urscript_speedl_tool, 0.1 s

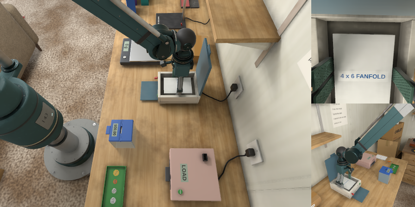R 100 773 535, 0 100 0, -1 0 -100, 112. Camera 1581, -2 88 48, 100 3 0

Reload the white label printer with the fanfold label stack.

speedl(in_tool([0.000, 0.001, -0.144, 0.03, 0.05, 0.00]), a=5)
rq_move(81)
